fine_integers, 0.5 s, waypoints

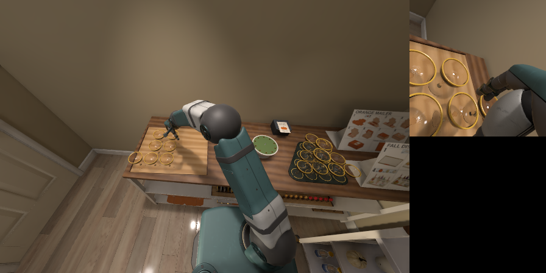R 558 437 209, 6 -5 -100, 69 72 0, 96, tips 15 -9 124, 21 101 126, 4 103 126. Base. Camera 16 181 858, 63 6 -77, 10 -100 0
55777,43722,20871,11410,28462,-403,9600,1531,-907,12398,2110,10101,12577,420,10344,12566,0,0,0

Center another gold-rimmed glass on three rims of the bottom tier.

53180,46704,14515,10330,28811,-509,9600,1514,-911,12431,2110,10287,12582,425,10361,12565,0,0,-11
